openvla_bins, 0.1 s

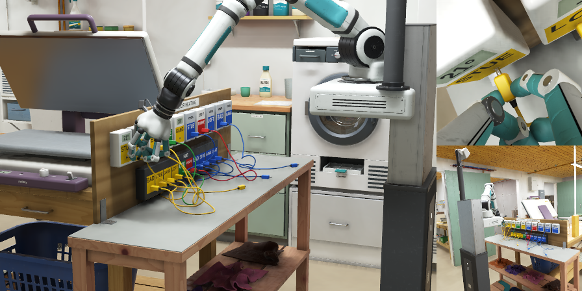R -233 32 1980, -50 81 31, 81 57 -16, 39, tips 0 28 100, 12 -1 143, 16 22 108, -16 22 108, -12 -3 143. Base. Camera 562, 0 -98 -18

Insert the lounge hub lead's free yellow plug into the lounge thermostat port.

126 127 129 128 128 128 62 128 128 128 128 128 128 128 128 128 128 128 128 128 128 128 128 128 128
